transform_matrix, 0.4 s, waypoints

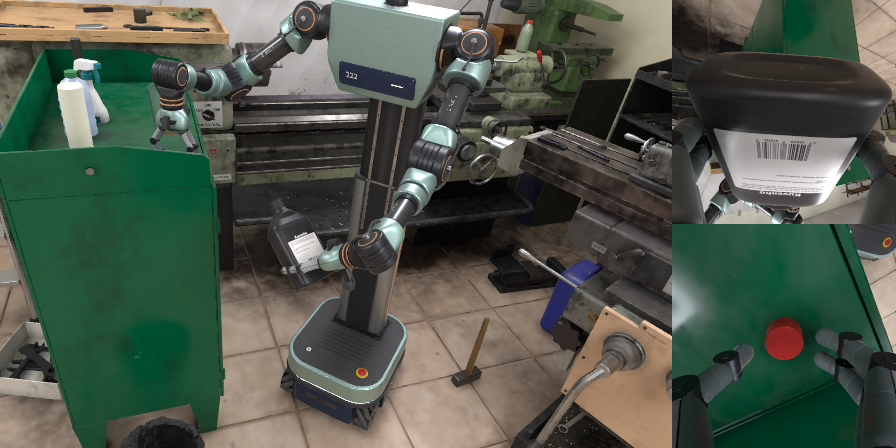R 466 -439 1130, 5 1 -100, -25 97 0, 56, tips 0 -37 145, 12 36 146, -12 36 147. L 562 44 1036, -21 -79 -58, 95 -30 6, 109, tips 0 64 145, 12 -61 147, -12 -62 147. Camera 1430 471 1776, -78 -32 -54, -44 89 10
right matrix: -0.966 -0.255 0.051 0.466 -0.254 0.967 0.011 -0.439 -0.052 -0.002 -0.999 1.130; gripper: 0.056; thumb: 0.000 -0.037 0.145; index: 0.012 0.036 0.146; middle: -0.012 0.036 0.147
left matrix: 0.218 0.952 -0.215 0.562 0.536 -0.301 -0.789 0.044 -0.815 0.057 -0.576 1.036; gripper: 0.109; thumb: 0.000 0.064 0.145; index: 0.012 -0.061 0.147; middle: -0.012 -0.062 0.147

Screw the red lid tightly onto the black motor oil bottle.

right matrix: -0.966 -0.255 0.054 0.466 -0.255 0.967 0.010 -0.439 -0.055 -0.004 -0.998 1.111; gripper: 0.052; thumb: 0.000 -0.035 0.145; index: 0.012 0.034 0.147; middle: -0.012 0.034 0.147
left matrix: 0.218 0.952 -0.215 0.562 0.535 -0.301 -0.790 0.044 -0.816 0.057 -0.575 1.037; gripper: 0.094; thumb: 0.000 0.031 0.147; index: 0.012 -0.032 0.148; middle: -0.012 -0.034 0.148
